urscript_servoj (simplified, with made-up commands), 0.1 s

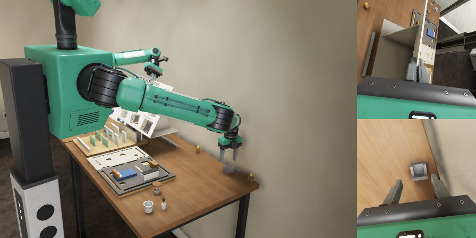R joints 71 34 -92 63 -100 71 -39, 711 -296 76, 1 -1 -100, 94 -34 1, 64. L joints 82 36 -73 58 122 -110 123, 662 259 369, -47 -52 -71, -86 11 50, 3. Torso joints 766. Base. Camera -410 -1091 757, 65 68 -33, 73 -68 3
right: servoj([1.2309, 0.5882, -1.6080, 1.0909, -1.7370, 1.2369, -0.6814])
right: rq_move(107)
left: servoj([1.4284, 0.6363, -1.2783, 1.0096, 2.1257, -1.9241, 2.1418])
left: rq_move(249)
set_torso([0.766])
set_base([0.000, 0.000, 0.0000])

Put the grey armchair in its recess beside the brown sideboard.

right: servoj([1.2284, 0.5966, -1.6270, 1.1268, -1.7999, 1.1870, -0.6277])
right: rq_move(100)
left: servoj([1.4294, 0.6349, -1.2787, 1.0065, 2.1279, -1.9283, 2.1441])
left: rq_move(253)
set_base([0.000, 0.000, 0.0003])
